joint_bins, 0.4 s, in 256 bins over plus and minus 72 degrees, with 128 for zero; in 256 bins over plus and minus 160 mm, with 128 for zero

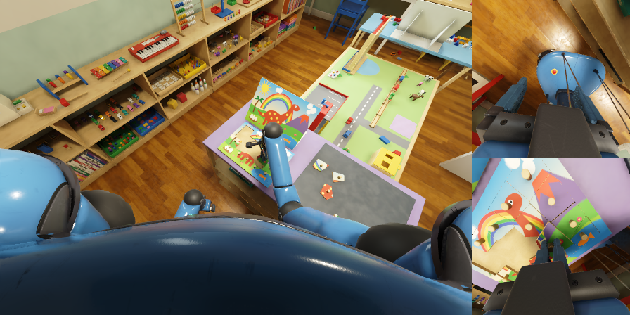R joints -17 12 99 0 -111 86, 486 -96 848, 0 0 -100, -94 -35 0, 12. L joints -11 -34 119 0 -84 11, 216 190 726, 0 0 -100, 0 -100 0, 94. Torso joints 674. Base. Camera 93 7 1580, 46 5 -89, 11 -99 0

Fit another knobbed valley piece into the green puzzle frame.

126 128 127 128 128 134 1 128 128 128 128 128 128 255 128 128 128 128
